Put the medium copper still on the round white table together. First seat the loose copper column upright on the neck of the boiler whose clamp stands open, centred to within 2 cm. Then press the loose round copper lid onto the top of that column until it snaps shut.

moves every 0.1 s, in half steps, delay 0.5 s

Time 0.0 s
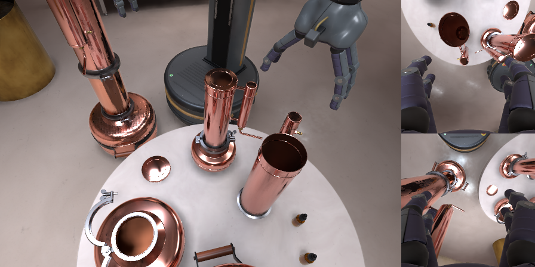C555 R435588434500600500574500433151t522413676i522587676m478587676r478413676e384534529 L561593354500600500426500567151t522588676i522412676m478412676r478588676e625548439

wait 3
L497502500500502500500
L494506499500504500500
L492508499502506499500e495506494
L490508497502508499500e492512493
L489508496500510500500e492510493
L488510497500512500500e494504492
L486512498500512497500e493504491
L483512498500514497500e491504489
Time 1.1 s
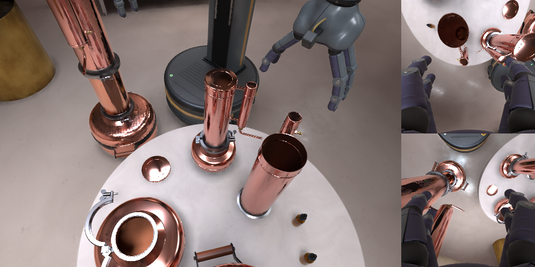C555 R435588434500600500574500433151t522413676i522587676m478587676r478413676e384534529 L560594354500600500428500569151t522588676i522412676m478412676r478588676e625547439

L482514496500516500500e489508489
L482516496502516499500e489510489
L481516495500516497500e486508485
L480516493499518496500e486508485
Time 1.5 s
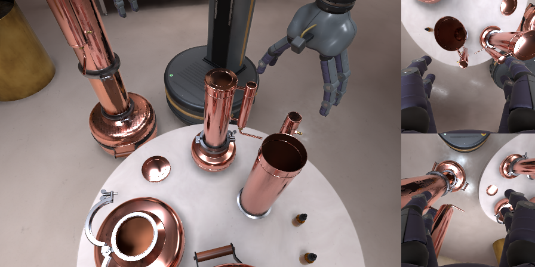C555 R435588434500600500574500433151t522413676i522587676m478587676r478413676e384534529 L558596354501600501434500575151t522588676i522412676m478412676r478588676e624549437

L480514493499520496500e485508484
L480514493499522496500e486506485
L480514493500522497500e486504485
L480512493499522496500e485504484
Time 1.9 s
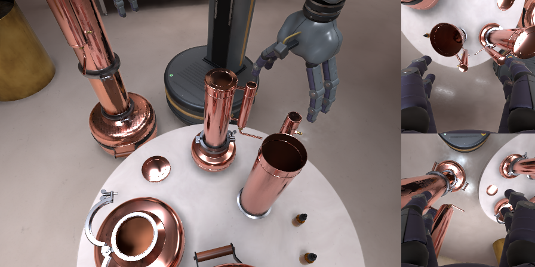C555 R435588434500600500574500433151t522413676i522587676m478587676r478413676e384534529 L554599353503600502443500582151t522588676i522412676m478412676r478588676e621550434

L481512492498524494500e485504484
L480510490498524494500e485502484
L483510491499524493500e485500484
L484510489499524493500e486498485
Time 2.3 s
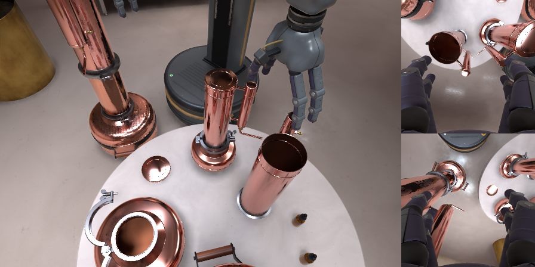C555 R435588434500600500574500433151t522413676i522587676m478587676r478413676e384534529 L549603351507600501457502590151t522588676i522412676m478412676r478588676e618552430

L487508487499522493500e487498487
L490506487498522491500e486496485
L490504487498524491500e487498487
L492504486498522491500e487496487
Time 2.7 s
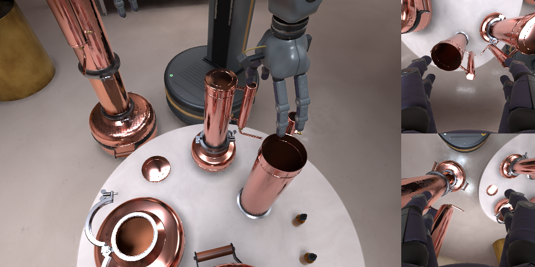C555 R435588434500600500574500433151t522413676i522587676m478587676r478413676e384534529 L545605349511599499475504597151t522588676i522412676m478412676r478588676e615552427

L495502486498522491500e489494489
L499500486498522491500e489494489
L500500487500520490500e491490489
L502500486500518490500e491488489
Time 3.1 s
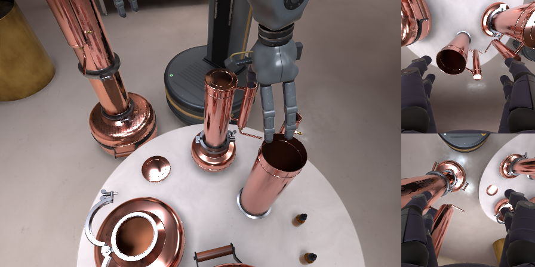C555 R435588434500600500574500433151t522413676i522587676m478587676r478413676e384534529 L543607346518598496493506600151t522588676i522412676m478412676r478588676e611550423

L503498485499518488500e493488491
L505498486500516490500e494488492
L506498488498514491500e495490494
L507496487498514491500e495490494
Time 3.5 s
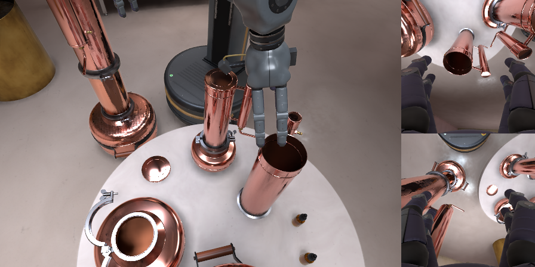C555 R435588434500600500574500433151t522413676i522587676m478587676r478413676e384534529 L542608342524597492510506599151t522588676i522412676m478412676r478588676e608549420

L507496487500514490500e495488494
L509496488500512490500e495490494
L508498491499510493500e500488497
L508498491501510494500e502490499
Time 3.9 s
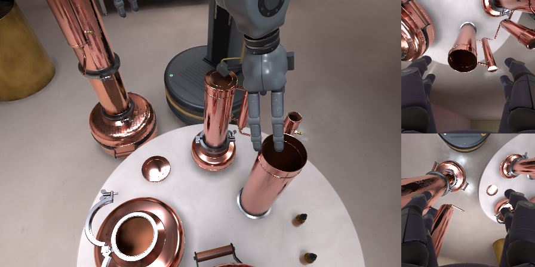C555 R435588434500600500574500433151t522413676i522587676m478587676r478413676e384534529 L544607339530595488524505597151t522588676i522412676m478412676r478588676e606547417

L508496491501508494500e498494497
L507496492501506494500e499496498
L505496494499506496500e499496498
L505498496499504496500e499496498
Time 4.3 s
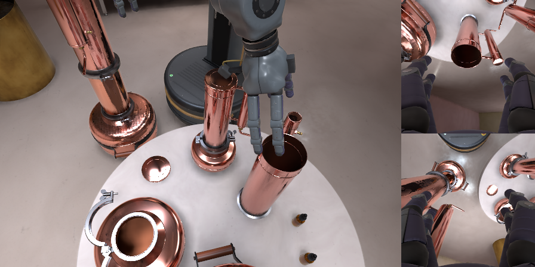C555 R435589434500600500574500433151t522413676i522587676m478587676r478413676e384534529 L546607336536592485534503594151t522588676i522412676m478412676r478588676e605545416

L504500499500504497500
L502498499
hold
hold
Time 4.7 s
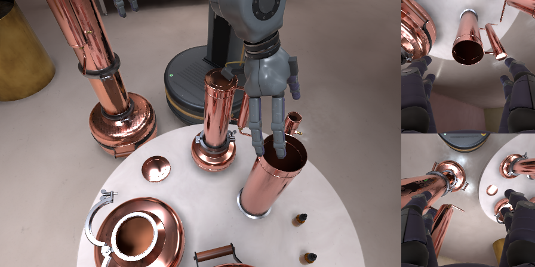C555 R435588434500600500574500433151t522413676i522587676m478587676r478413676e384534529 L547606334538591483539501592151t522588676i522412676m478412676r478588676e605543415

L500500500
R500498500 L500504500
Re500508500 L500514500e500516500
R500498500e499516498 L500522500e500526500
Re500518497 L500528500e500532500
Re500518497 L500530500e500532500
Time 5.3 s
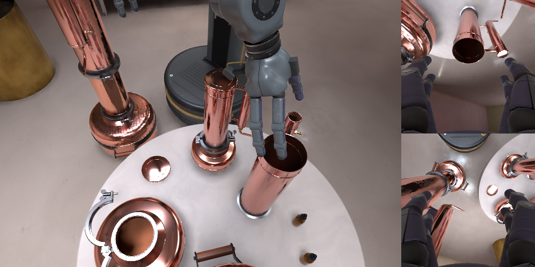C555 R435588434500600500574500433151t522413676i522587676m478587676r478413676e384534529 L548606334540590482542500591151t522588676i522412676m478412676r478588676e605542415

Re500520497 L501534502e500536500
Re500522497 L500532500e500536500
Re500520497 L500530500e499532498
R500500500e500516497 L500526500e499526498
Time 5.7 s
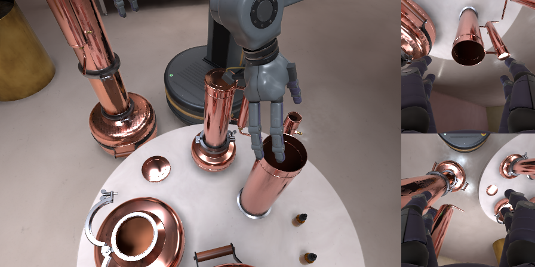C555 R435588434500600500574500433151t522413676i522587676m478587676r478413676e384536529 L548610334539590482541500591151t522588676i522412676m478412676r478588676e605546415

Re502512499 L500518500e500518500
L498510501
hold
hold
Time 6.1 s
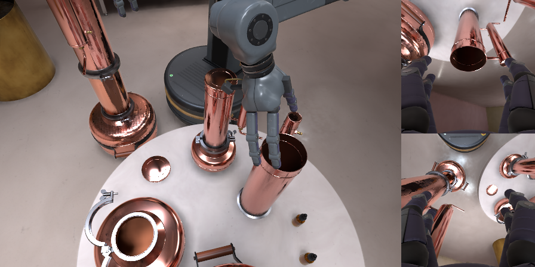C555 R435588434500600500574500433151t522413676i522587676m478587676r478413676e385541529 L548617334539590482542500591151t522588676i522412676m478412676r478588676e605553415

hold
hold
L509514498499502498500t500492500i500508500m500508500r500491500
L518530494499504498500t500488500i500512500m500512500r500488500
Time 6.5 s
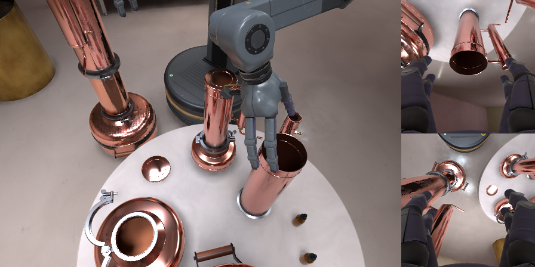C555 R435588434500600500574500433151t522413676i522587676m478587676r478413676e385543528 L548621334539590482541500591151t522588676i522412676m478412676r478588676e605557415

L523542490500506500500t500489500i500511500m500511500r500489500
L523546490t500499501i500505501m500505501r500496501
L521542491500502500500t500487502i500522503m500522503r500478503
L517534492t500501500i500502500m500501500r500499500
L515532493t500500498i500497498m500497498r500503498
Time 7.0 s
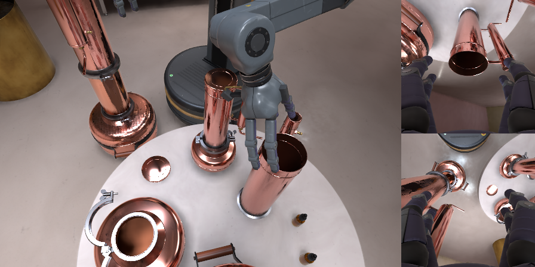C555 R435588434500600500574500433151t522413676i522587676m478587676r478413676e385543528 L549623333540590481542500591146t522582676i522418676m478418676r478582676e605557415

L514532495t500498500i500506500m500506500r500493500
L512530493t500500499i500496499m500496499r500504499
L511524494i500495499
L506514498
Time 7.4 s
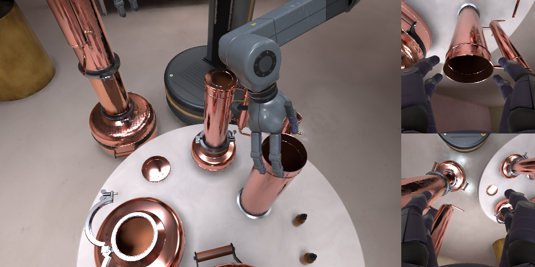C555 R435588434500600500574500433151t522413676i522587676m478587676r478413676e385543528 L554633331540590481545499589116t522570678i522435678m478435678r478565678e607557417

Lr500503499
L500500500
Lt500493500i500504500m500503500r500497500
Li500505500m500504500r500495500
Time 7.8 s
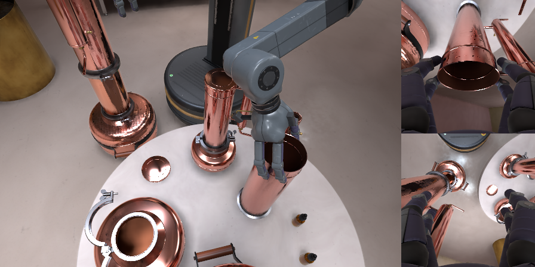C555 R435588434500600500574500433151t522413676i522587676m478587676r478413676e385543528 L557639330540590481545500589120t522572677i522432677m478432677r478568677e607558417

Li500505500
Li500505500m500504500r500495500
Li500505500m500504500r500495500
Lt500499500i500505500m500504500r500495500
Lt500498500i500505500m500504500r500495500
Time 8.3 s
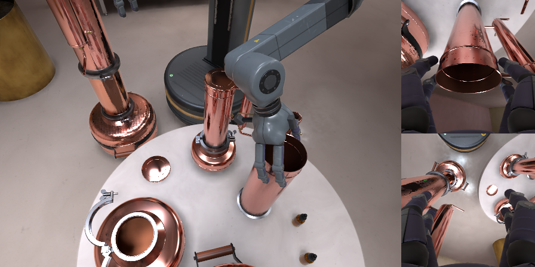C555 R435588434500600500574500433151t522413676i522587676m478587676r478413676e385543528 L558641329540590480545500589125t522572676i522427676m478427676r478573676e607558417

Lt500497500i500505500m500504500r500495500
Lt500497500i500501500m500504500r500499500
Lt500502500m500504500
Lt500502500m500504500
Lm500500499
Lt500484500i500521500m500520500r500479500
Lt500469499i500543496m500541496r500457496
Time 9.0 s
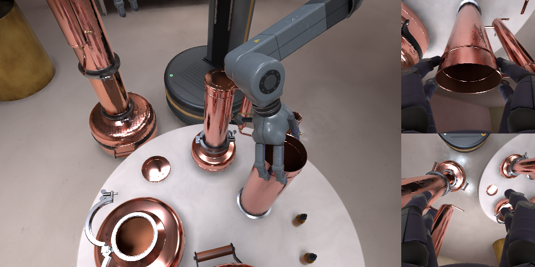C555 R435588434500600500574500433151t522413676i522587676m478587676r478413676e385543528 L558641329540590480545500589110t522565676i522436676m478436676r478564676e607558417

Lt500458495i500558488m500557488r500442488
hold
Lm500555488
Li500557488
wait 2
L498492501
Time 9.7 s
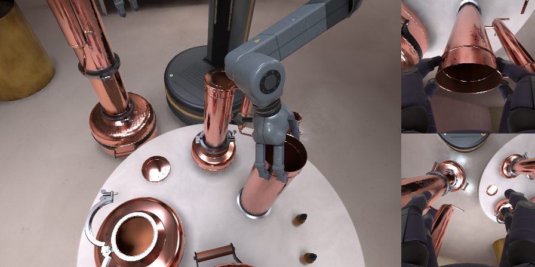C555 R435588434500600500574500433151t522413676i522587676m478587676r478413676e385543528 L558641329539590481545500589105t523563676i522438676m478441676r478561676e607558417

L498482501
L500466500
L499444498499500498500
R499498506 L494420499499508498500
L488398501502516499500
L484386499503524498500
L480384497503532498500
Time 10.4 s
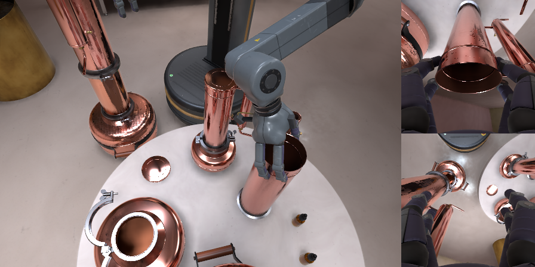C555 R435588434500600500574500433151t522413676i522587676m478587676r478413676e385543528 L558640330539590481545500589105t523562676i522438676m478441676r478561676e607557417

L478388497503534498500
L474388495503534498500
L461398492503534498500
L448410485503534498500
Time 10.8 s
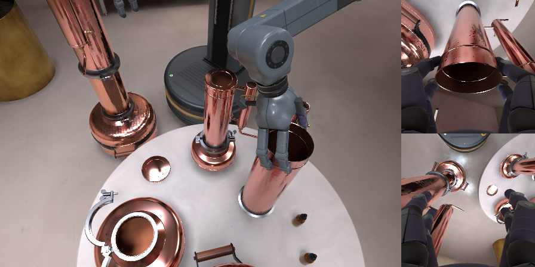C555 R435588434500600500574500433151t522413676i522587676m478587676r478413676e385543528 L556624329537590476553501585105t523562676i522438676m478441676r478560676e610550418

L433430479502532499500
L422446474502532499500
L410462471502534499500
L404472471500536497500
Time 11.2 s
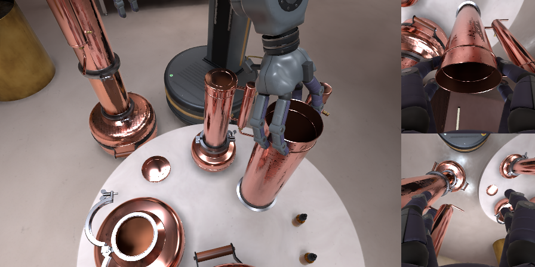C555 R435588434500600500574500433151t522413676i522587676m478587676r478413676e385543528 L551601327530590468574500568105t523562676i522438676m478441676r478561676e612542420

L401484470500536497500e420540466
L403488469500534497500
L403488469500536497500
L403490469499534498500
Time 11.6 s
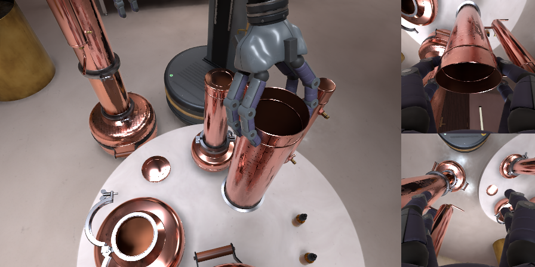C555 R435588434500600500574500433151t522413676i522587676m478587676r478413676e385543528 L535589320520590462589499546105t523562676i522438676m478441676r478560676e604555414

L403490469499522498500
L400488469499510498500
L397488468
L397488468
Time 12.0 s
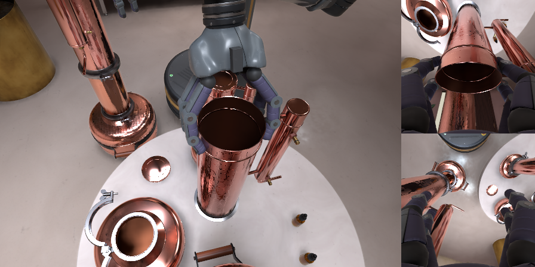C555 R435588434500600500574500433151t522413676i522587676m478587676r478413676e385543528 L513588312510591459598499521105t523562676i522438676m478441676r478560676e586565406

L398488470
L401488470
L408488472
L418488475e398438515
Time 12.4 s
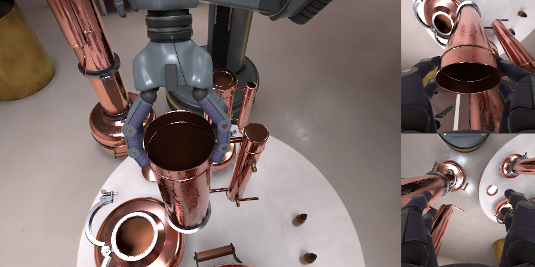C555 R435588434500600500574500433151t522413676i522587676m478587676r478413676e385543528 L491588303504591459600499506105t523562676i522438676m478441676r478560676e565568401

L433492479e409438520
L449496484e414448529
L468506492e434466529
L483510498
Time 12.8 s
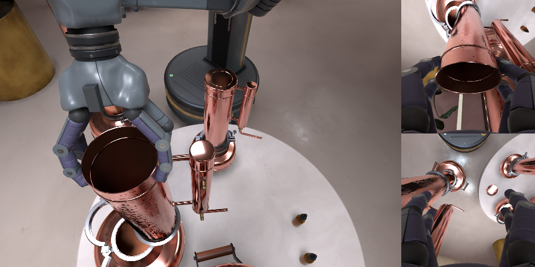C555 R435589434500600500574500433151t522413676i522587676m478587676r478413676e385543528 L469589295504591459600499506105t523562676i522438676m478441676r478560676e539562399

L497508502
hold
hold
L502484506
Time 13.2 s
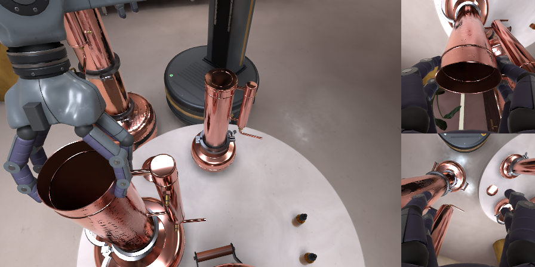C555 R435589434500600500574500433151t522413676i522587676m478587676r478413676e385544528 L455591290503591458600499506105t523562676i522438676m478441676r478560676e518551403

hold
hold
L502490506
L502494506501500494500
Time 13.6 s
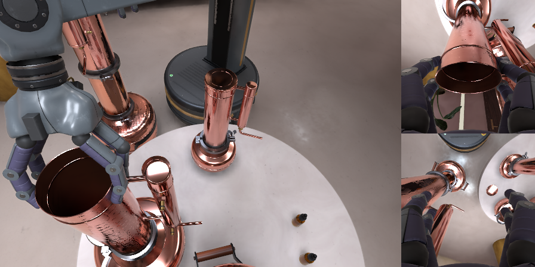C555 R435589434500600500574500433151t522413676i522587676m478587676r478413676e385543528 L454594289503591458600500506105t523562676i522438676m478441676r478560676e513549406

L501496507
L499496508
L501496507
L504496505
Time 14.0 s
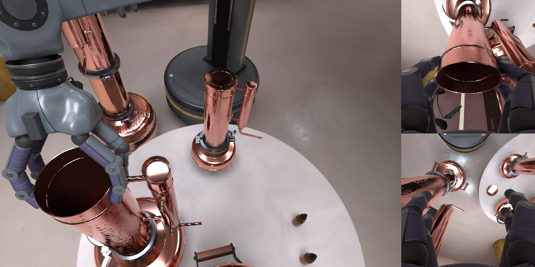C555 R435589434500600500574500433151t522413676i522587676m478587676r478413676e385543528 L454594289503591458600500506105t523562676i522438676m478441676r478560676e513549406

L502496506499500496500
L499494508
L501496507
L503496508
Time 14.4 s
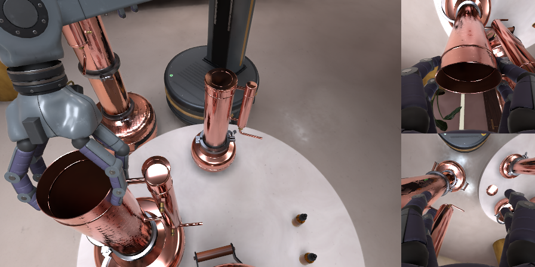C555 R435589434500600500574500433151t522413676i522587676m478587676r478413676e385543528 L454596289504591458600499506105t523562676i522438676m478441676r478560676e510548407

L502496509
L503496508
L502496509
L502496509
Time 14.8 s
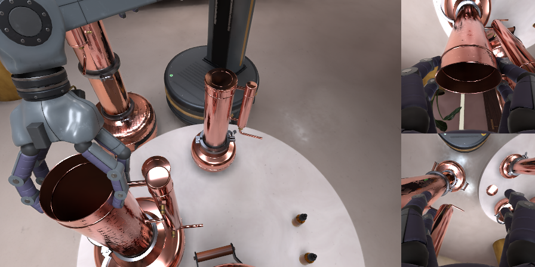C555 R435589434500600500574500433151t522413676i522587676m478587676r478413676e385543528 L454598288504590458600498506105t523562676i522438676m478441676r478560676e509549407

L502498509
L502502506501500494500
L501488504500500497500
L501488507501500494500
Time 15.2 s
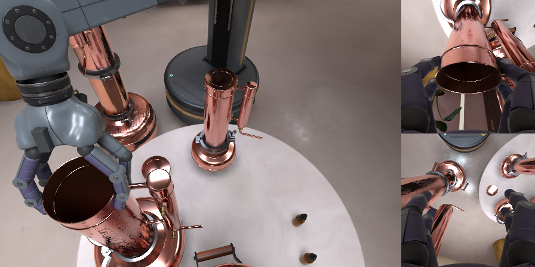C555 R435589434500600500574500433151t522413676i522587676m478587676r478413676e385543528 L454601288504590458600498506105t523562676i522438676m478441676r478560676e509550407

hold
hold
hold
hold
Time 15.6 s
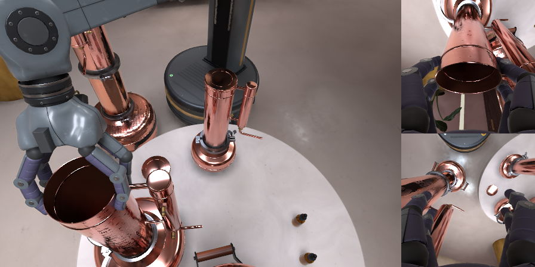C555 R435588434500600500574500433151t522413676i522587676m478587676r478413676e385543528 L453601289504590458600499506105t523562676i522438676m478441676r478560676e508550408

L501488504500500497500
Le500500500
Le508506497
Le512510493
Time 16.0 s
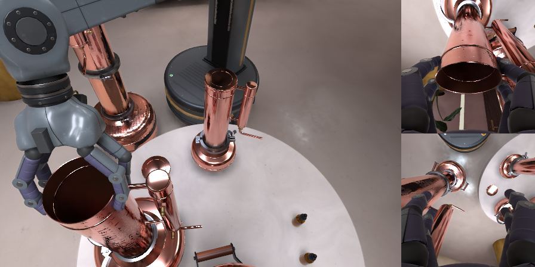C555 R435589434500600500574500433151t522413676i522587676m478587676r478413676e385543528 L453601288504591458600498506105t523562676i522438676m478441676r478560676e507549409

Le512510493
L504496505499500498500t499469498i500547494m500545493r500454493e512510493
Lt500488500i500518500m500518500r500482500
Lt500501500i500499500m500499500r500501500
